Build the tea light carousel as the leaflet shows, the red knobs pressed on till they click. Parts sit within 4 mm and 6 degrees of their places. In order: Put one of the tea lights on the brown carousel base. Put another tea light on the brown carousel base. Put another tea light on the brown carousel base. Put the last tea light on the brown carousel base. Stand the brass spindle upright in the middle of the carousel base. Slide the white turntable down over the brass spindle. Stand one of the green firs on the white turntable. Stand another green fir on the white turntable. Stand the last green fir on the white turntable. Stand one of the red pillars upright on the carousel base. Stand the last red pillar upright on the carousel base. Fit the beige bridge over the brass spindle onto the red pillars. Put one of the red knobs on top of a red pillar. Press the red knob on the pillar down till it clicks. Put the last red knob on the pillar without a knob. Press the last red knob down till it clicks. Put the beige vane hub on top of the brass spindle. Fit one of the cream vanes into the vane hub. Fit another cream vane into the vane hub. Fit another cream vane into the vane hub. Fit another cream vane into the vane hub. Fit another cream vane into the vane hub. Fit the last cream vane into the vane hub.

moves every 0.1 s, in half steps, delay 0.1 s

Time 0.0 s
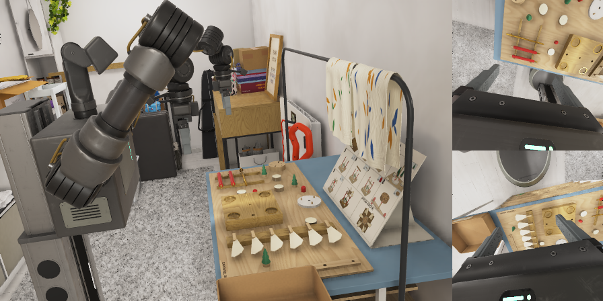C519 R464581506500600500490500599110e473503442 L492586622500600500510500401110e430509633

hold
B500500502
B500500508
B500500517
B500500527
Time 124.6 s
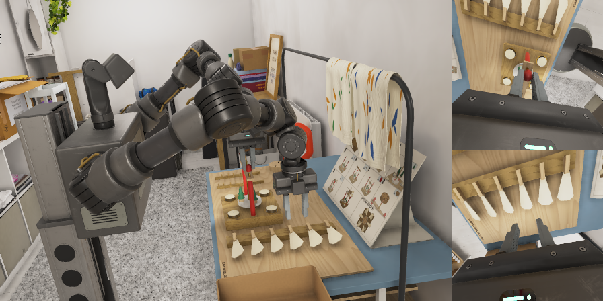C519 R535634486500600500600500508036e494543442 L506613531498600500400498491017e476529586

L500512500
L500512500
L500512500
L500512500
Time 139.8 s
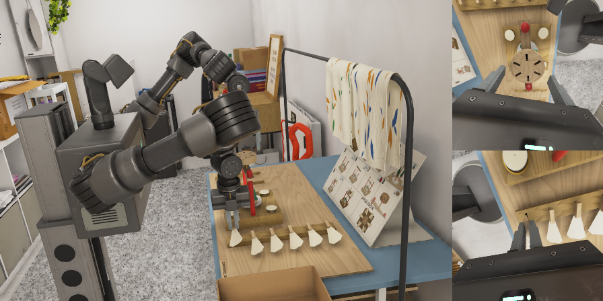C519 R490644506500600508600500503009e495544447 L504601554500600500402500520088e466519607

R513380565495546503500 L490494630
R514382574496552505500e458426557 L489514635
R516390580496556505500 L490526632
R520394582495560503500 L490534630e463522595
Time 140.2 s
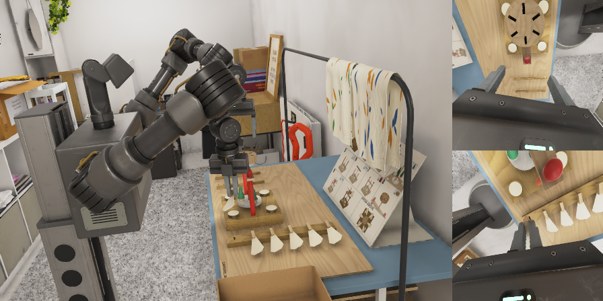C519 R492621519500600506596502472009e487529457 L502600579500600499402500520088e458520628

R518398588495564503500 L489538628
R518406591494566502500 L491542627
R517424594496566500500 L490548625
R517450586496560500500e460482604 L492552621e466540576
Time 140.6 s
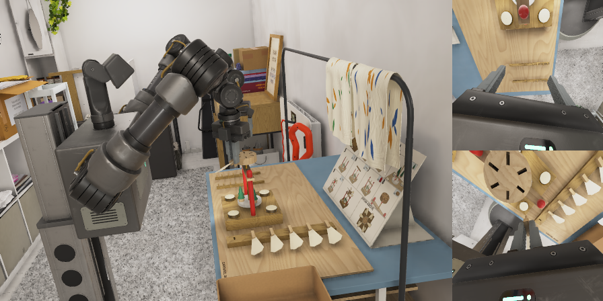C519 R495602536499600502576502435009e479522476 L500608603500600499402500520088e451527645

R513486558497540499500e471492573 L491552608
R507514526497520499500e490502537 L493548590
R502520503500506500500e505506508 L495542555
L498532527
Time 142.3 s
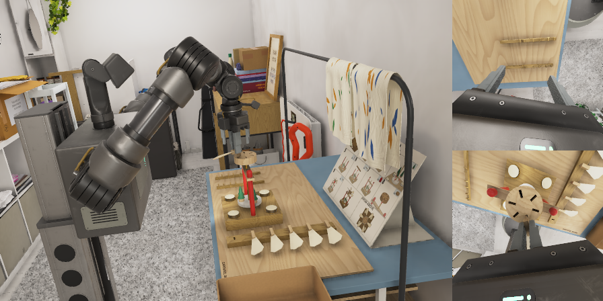C519 R497604546501600500558500418009e478523485 L498621625500600500402500520088e446536657

R500512500
R499514498
R499512498
R500508500
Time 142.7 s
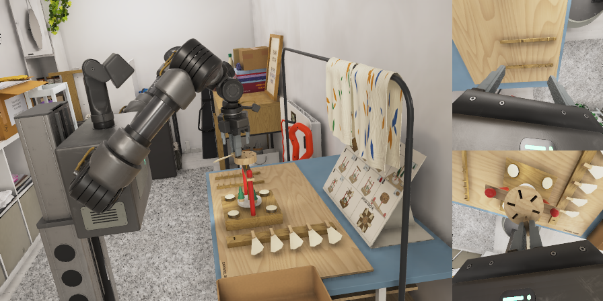C519 R497606546501600500558500418009e479524485 L498621626500600500402500520088e446536657

hold
R500500500
hold
hold
R500500500500500500513
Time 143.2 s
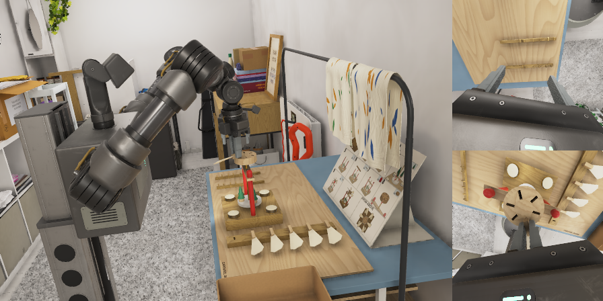C519 R497607546501600500558500418009e479524485 L498621625500600500402500520088e446536657

hold
hold
hold
hold
hold
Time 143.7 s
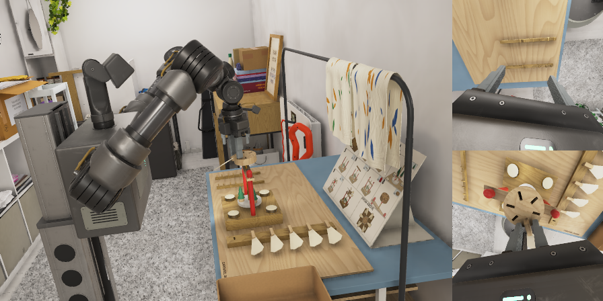C519 R497607546501600500558500418022e479524485 L498621625500600500402500520088e446536657

R499490498
R499472498
R503446493
R510424482
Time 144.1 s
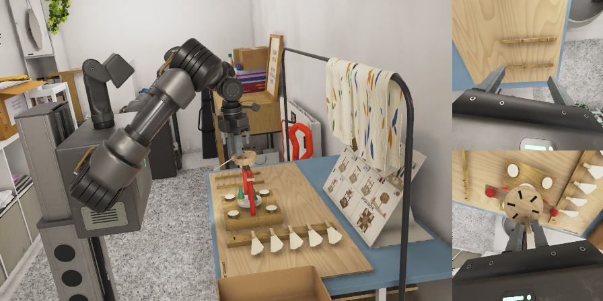C519 R498602546501600500558500418022e477522485 L498621626500600500402500520088e446536657

R525426458
R546456423
R564496395498500501504
R570532384
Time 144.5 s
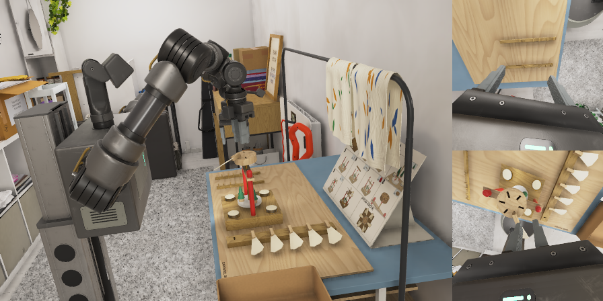C519 R505593533501600500558500418022e475517475 L497621626500600500402500520088e446536657

R568556390501500502506
R564568395500500500500
R560574397e533536429
R558578401
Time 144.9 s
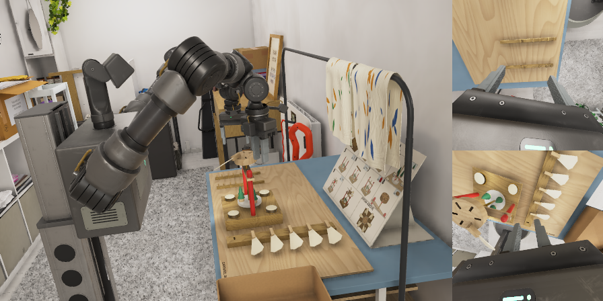C519 R518605512500600500558500418028e483524460 L498621625500600500402500520088e446536657

R557584404
R558588406
R554586411500500500503
R546582420
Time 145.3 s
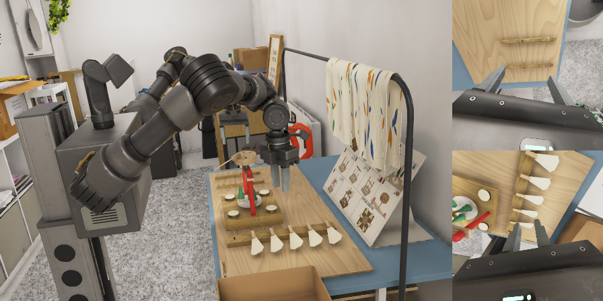C519 R530622494500600500558500418028e489533448 L498621625500600500402500520088e446536657

R533570441e528558458
R521556465
R511536484
hold
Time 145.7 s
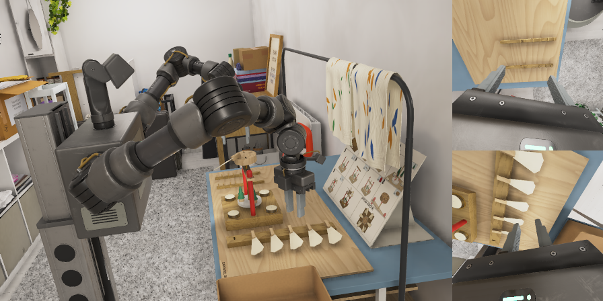C519 R535633486499600500558501418031e494542443 L498621625500600500402500520088e446536657

hold
R498498501
hold
hold
R500502500 L500502500
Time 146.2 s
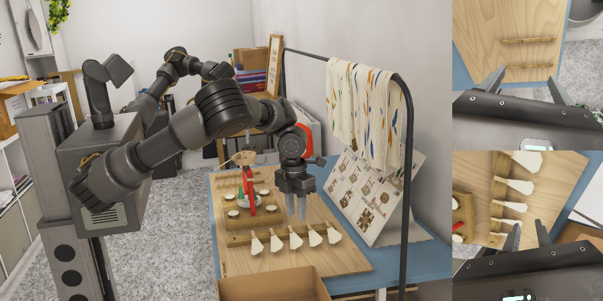C519 R535634486500600500558500418031e494543443 L498621625500600500402500520088e446536657

Re504496500 Le504496502
Re507490500 Le506490506
Re512486500 Le509484506
Re512486500 Le512482507
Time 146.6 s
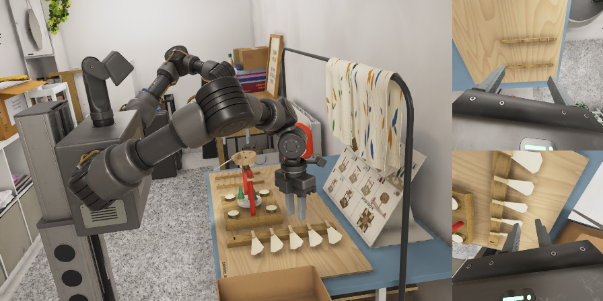C519 R535634485500600500558500418031e495541443 L498621626500600500402500520088e447534657

Re513486499 Le513480506
Re512484500 Le513480506
R500500500e512486500 Le510482505
Re508486502 Le510484505
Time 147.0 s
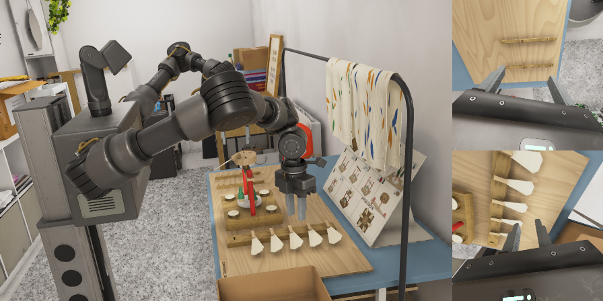C519 R535634486500600500558500418031e497538443 L498621625500600500402500520088e450530658

Re507490500 L500498500e507488503
R500498500 Le504492502
hold
hold
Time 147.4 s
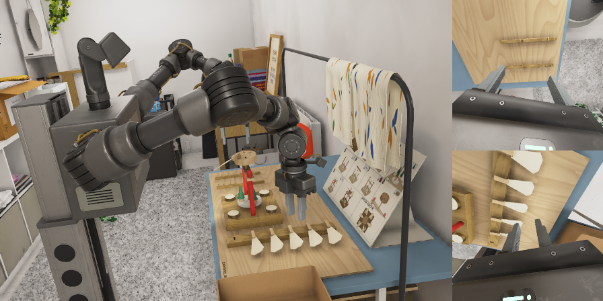C519 R535634486500600500558500418031e498537443 L498621626500600500402500520088e451529659

hold
R492500505500516500500
R481502512500534500500
R468506520503560501500
R460508526503578501500
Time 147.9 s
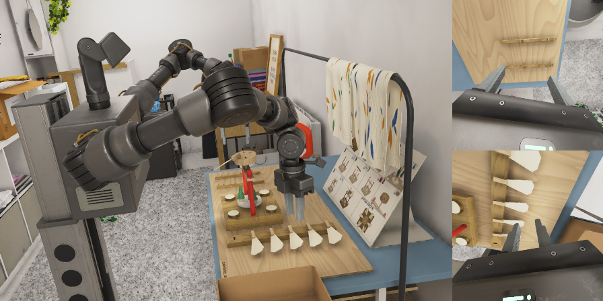C519 R533634487500600500546500411031e498538442 L498621626500600500402500520088e451529659

R453510530503594501500
R449512532502598503497e507520496
R449514535502602503500e507520500
R449516535502600503500e508522502
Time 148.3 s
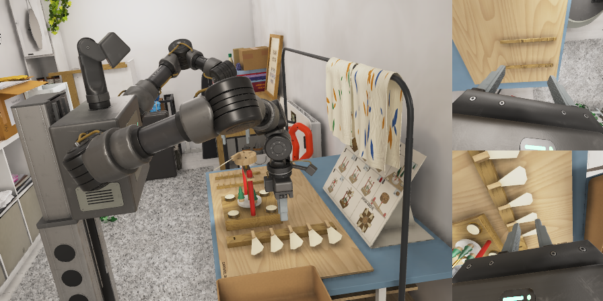C519 R525636492500600502494502400031e499542440 L498621625500600500402500520088e451529659

R449520535502600503500e510528505
R448522533503600505500e510530505
R449526535503600505500e512532511
R451530534503600505500e512534511
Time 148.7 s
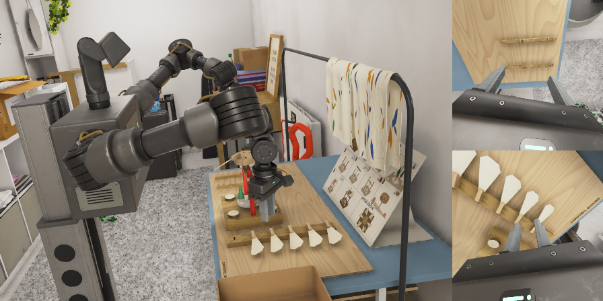C519 R513640499500600504427503432028e502548442 L498621625500600500402500520088e451529659

R454538532503594505500e513540513
R458546527503582505500e512544516
R471548518502554503500
R485542510501530502500
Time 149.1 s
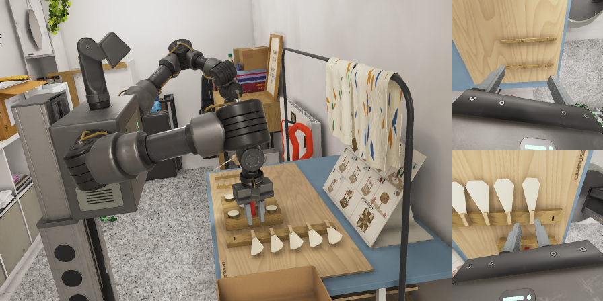C519 R505648505500600506401501484028e504556445 L498621626500600500402500520088e451529659

R497526502
hold
R500500500
hold
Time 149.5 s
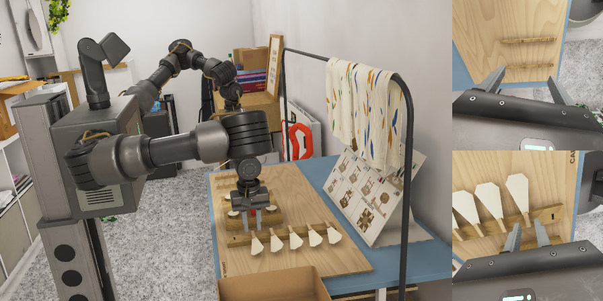C519 R504652506500600506400500492028e504559446 L498621625500600500402500520088e451529659

hold
R500512500503500501500
R501524497506500501500
R501532497
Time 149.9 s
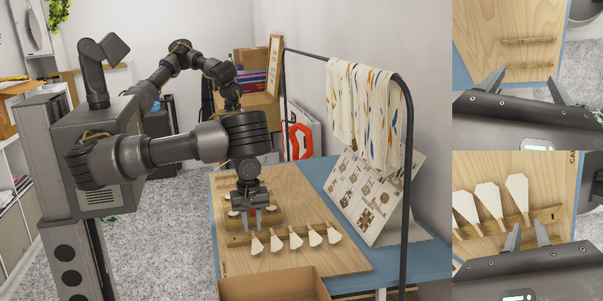C519 R504654506500600508400500492028e505561445 L498621626500600500402500520088e451529659

R501528497503498501500
R498518501
hold
hold
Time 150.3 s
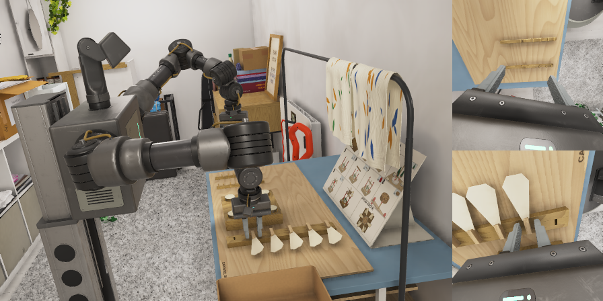C519 R504658506499600509400500491028e505564444 L498621625500600500402500520088e451529659

R500500500500500500472
hold
hold
hold
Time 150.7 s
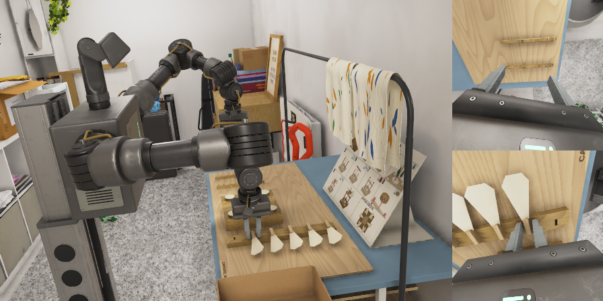C519 R504659506499600509400500491009e505564444 L498621625500600500402500520088e451529659

hold
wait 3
R500480500
R500458500
R509430506501492497500
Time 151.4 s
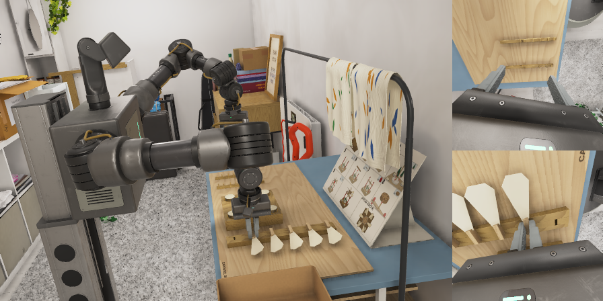C519 R504656506499600509400500491009e504562444 L498621625500600500402500520088e451529659

R519412514501480497500e490428506
R537396528500460496500
R547388541497442495500
R551386553497426492500
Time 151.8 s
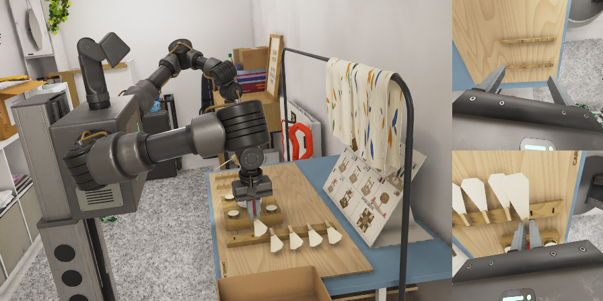C519 R508639509500600509404502474009e502547447 L498621625500600500402500520088e451529659

R549386561497418492500
R541392568496412490500
R533400569496410490500e468420584
R523408573496406490500e462424586
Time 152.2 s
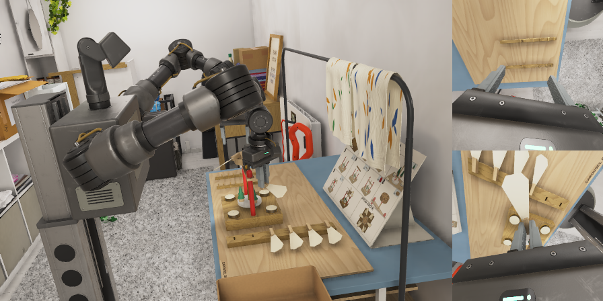C519 R516620520500600508427505432009e499535457 L498621625500600500402500520088e451529659

R514412577497406492500e458430586
R502422577497406492500e454440588
R491428579497406492500
R480440580496406493500
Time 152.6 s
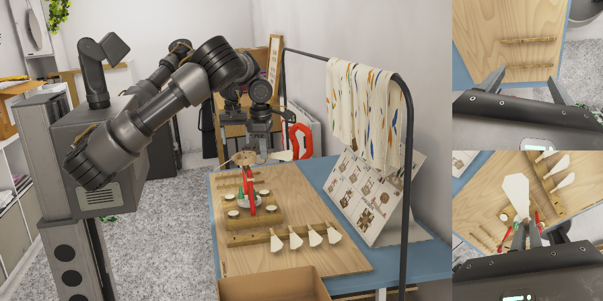C519 R519601536501600506488506401009e489519478 L498621626500600500402500520088e451529659

R472452582496408493500
R463482576496416493500
R463510564497430495500
R474532541499456498500
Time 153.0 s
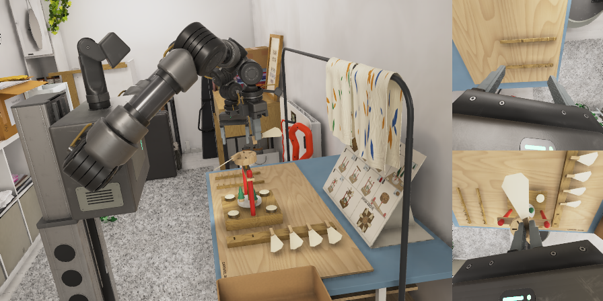C519 R513594551503600504546502411009e480514493 L498621626500600500402500520088e451529659

R490534518
R499524503
hold
hold
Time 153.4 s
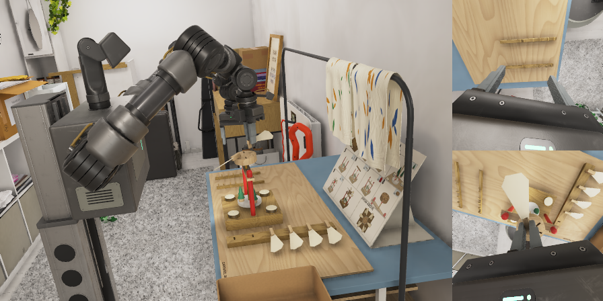C519 R511600555503600504557502418009e481517495 L498621625500600500402500520088e451529659

hold
hold
R500502500
R500508500501500497500
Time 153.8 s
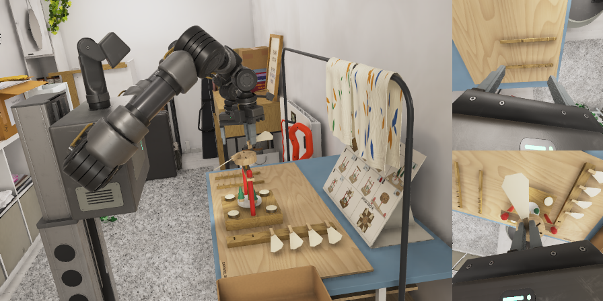C519 R511600555503600504557502418009e481517495 L498621626500600500402500520088e451529659

R498512501
R498512501
R498512501499500498500
R500512500
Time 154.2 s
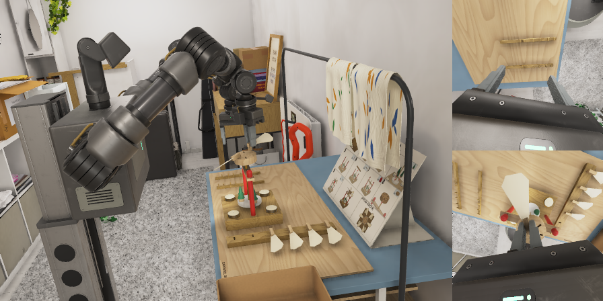C519 R511602555504600504557501418009e482518495 L498621626500600500402500520088e451529659

R500514500
R500512500
R500512500
R500512500
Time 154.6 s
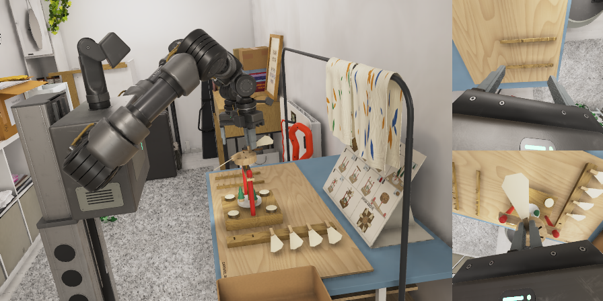C519 R511604555505600504557500418009e483519495 L498621626500600500402500520088e451529659

R500512500
R500508500
hold
hold
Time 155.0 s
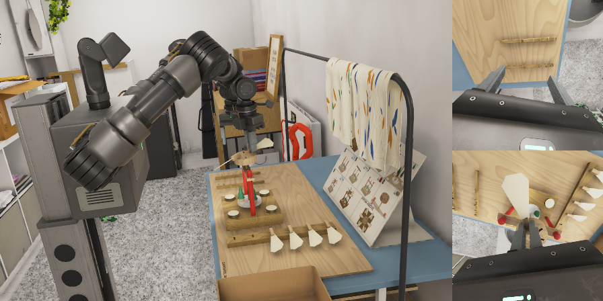C519 R511606555505600504557500418009e483520495 L498621626500600500402500520088e451529659

hold
R500500500500500500513
hold
hold
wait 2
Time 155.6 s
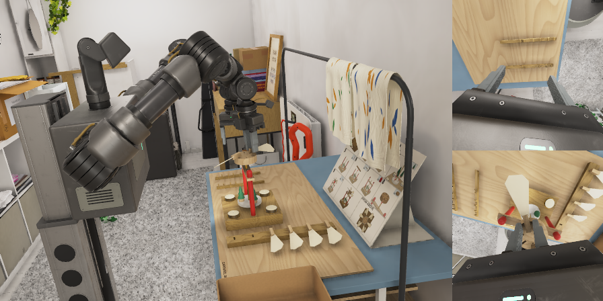C519 R511606555505600504557500418022e483520495 L498621626500600500402500520088e451529659

hold
R499488498
R499470498
R500444493500496500500
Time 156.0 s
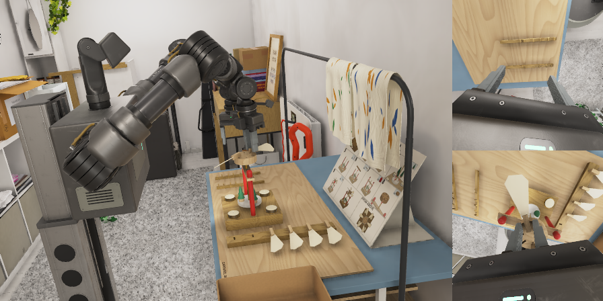C519 R511604555504600504557500418022e483519495 L498621626500600500402500520088e451529659

R501422483500490500500
R505434456500472500500
R511476417500450500500
R515532390500434500504e520482402
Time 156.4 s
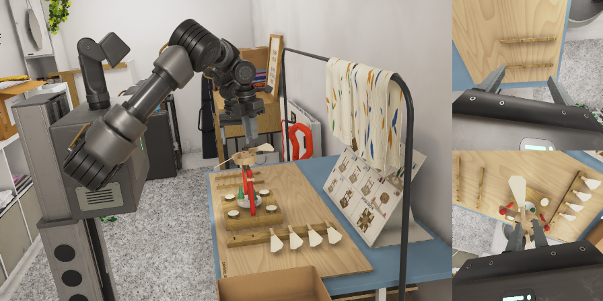C519 R512593548504600504571500429022e480511487 L497621626500600500402500520088e451529659

R518570387500434500500
R515594398500438500505
R512604411500444500500
R512608419500448500500
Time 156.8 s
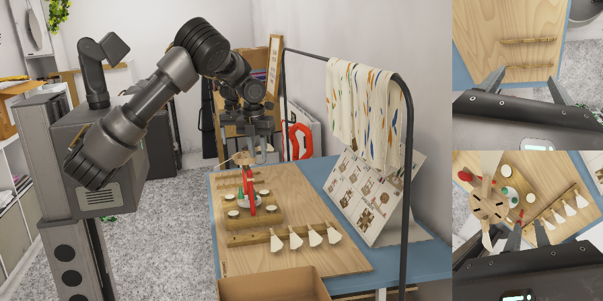C519 R515609528502600506594500465027e487514470 L498621625500600500402500520088e451528659

R511612421502452499500
R510616427502456499500e549578440
R508622431502460499500e554598437
R509618444501466497500e551608446
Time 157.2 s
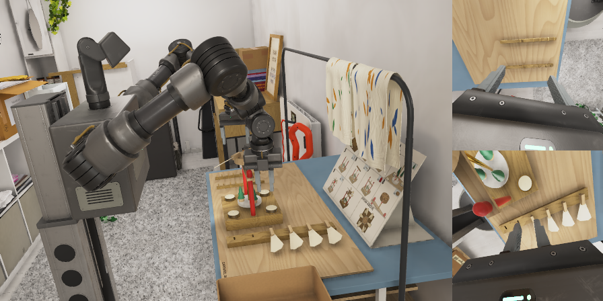C519 R517632513500600507600500495027e496529459 L498621625500600500402500520088e451529659

R506610458499474498500e540600462
R503592475499484498500
R500566486500492500500
R500538496
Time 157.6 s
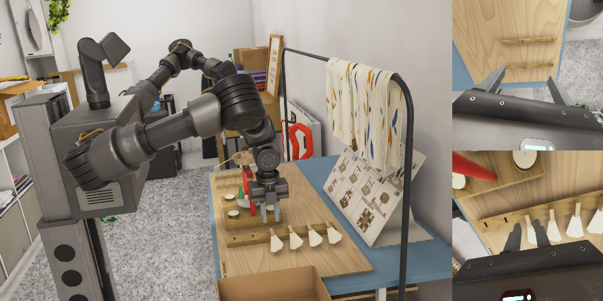C519 R518650507500600507600499508027e502545454 L498621625500600500402500520088e451529659

R500516500
hold
hold
hold
R500512500502500499500
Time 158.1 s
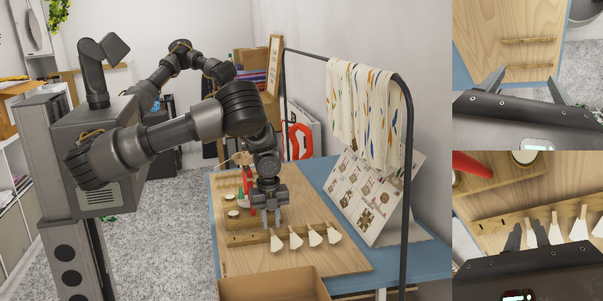C519 R518652507500600507600499508027e503546454 L498621626500600500402500520088e451528659

R500524500
R499532498503500501500
R500528500e507530496
R500516500e505522492
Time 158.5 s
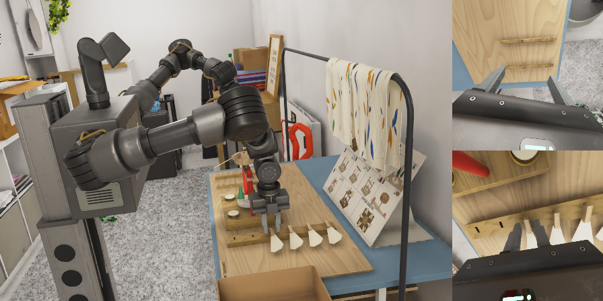C519 R518657507500600509600499508027e504551453 L498621625500600500402500520088e451528659

R500506500
hold
R500500500500502500473
hold
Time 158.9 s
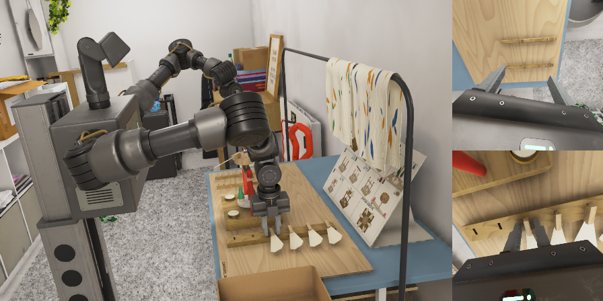C519 R518658507500600509600499508027e504552453 L498621625500600500402500520088e451528659

hold
hold
hold
hold
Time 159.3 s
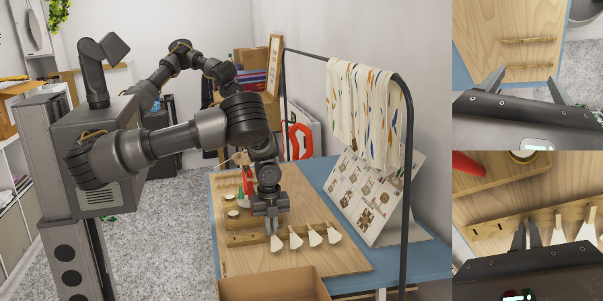C519 R518658507500600509600499508009e504552453 L498621626500600500402500520088e451528659

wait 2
R499480498
R500456500499498498500
R500424507499492498500
R496402519499486498500
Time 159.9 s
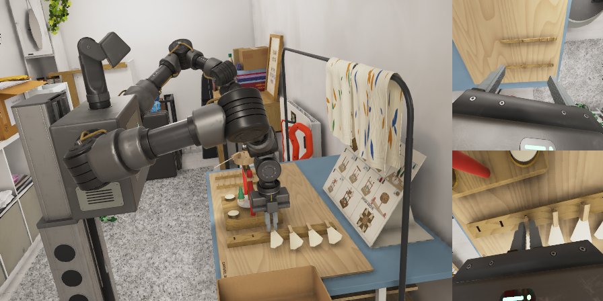C519 R518651507501600509600499509009e503547452 L498621625500600500402500520088e451528659

R494380535499474498500
R492374548496464498500
R491370560496454498500e460404556
R489374569496450498500
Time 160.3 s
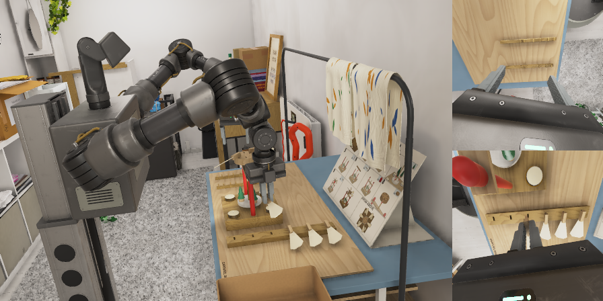C519 R517627516501600507595497531009e497530458 L498621625500600500402500520088e451528659

R488378574494444499500
R487384580494440499500
R487390587494434499500
R485400592496430498500
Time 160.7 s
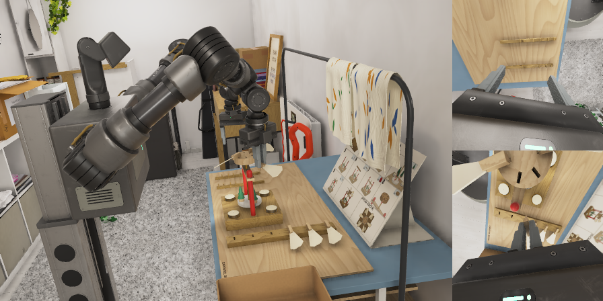C519 R514604531500600504575498566009e487515473 L498621625500600500402500520088e451528659

R485434592496430498500
R486476582494438499500
R491514553497460499500
R497530525500480500500
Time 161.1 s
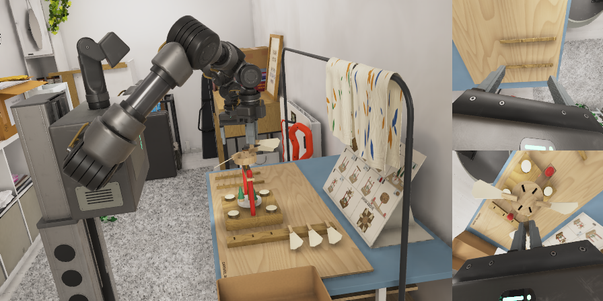C519 R511597547499600500543500590009e478511491 L498621626500600500402500520088e451528659

R502526503
hold
hold
hold
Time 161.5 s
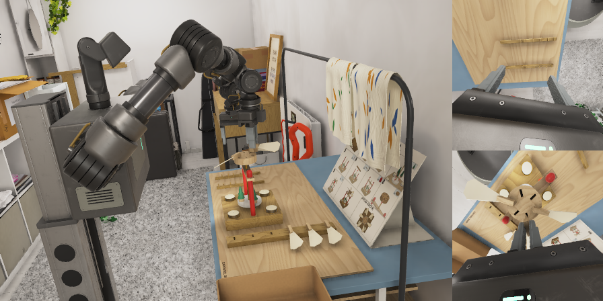C519 R512600547499600501541499591009e480513491 L498621625500600500402500520088e451528659

hold
R500502500
R499508498499500498500
R499512498
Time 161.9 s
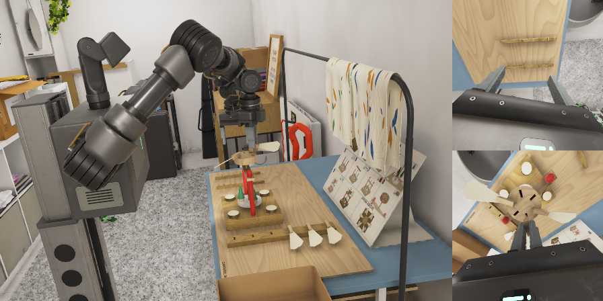C519 R512601547500600501541499591009e480513491 L498621625500600500402500520088e451528659

R498512501
R498512501
R500514500
R499514498
